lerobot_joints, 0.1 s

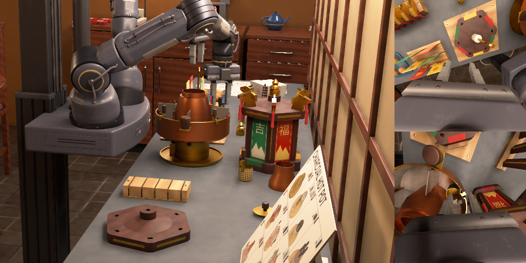R joints -16 64 47 86 -57 75 -33, 404 119 180, 0 -1 -100, 92 40 0, 36. L joints 25 -5 -7 116 -20 60 -47, 285 410 261, 0 0 -100, -41 -91 0, 44. Torso joints 530. Base. Camera 560 -1842 651, -11 95 -28, 99 13 4
{"right_j1.pos": -15.5, "right_j2.pos": 63.8, "right_j3.pos": 46.7, "right_j4.pos": 85.7, "right_j5.pos": -57.4, "right_j6.pos": 74.5, "right_j7.pos": -33.0, "right_grip.pos": 33, "left_j1.pos": 24.7, "left_j2.pos": -5.1, "left_j3.pos": -6.6, "left_j4.pos": 116.0, "left_j5.pos": -20.5, "left_j6.pos": 59.7, "left_j7.pos": -46.8, "left_grip.pos": 40, "t1.pos": 529.6, "forward.pos": 0.0, "left.pos": 0.0, "turn_left.pos": 0.0}

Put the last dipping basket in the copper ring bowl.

{"right_j1.pos": -16.0, "right_j2.pos": 61.6, "right_j3.pos": 47.9, "right_j4.pos": 84.5, "right_j5.pos": -55.4, "right_j6.pos": 77.1, "right_j7.pos": -34.2, "right_grip.pos": 33, "left_j1.pos": 24.7, "left_j2.pos": -5.2, "left_j3.pos": -6.7, "left_j4.pos": 116.0, "left_j5.pos": -20.5, "left_j6.pos": 59.7, "left_j7.pos": -46.9, "left_grip.pos": 40, "t1.pos": 529.7, "forward.pos": 0.0, "left.pos": -0.1, "turn_left.pos": 0.0}
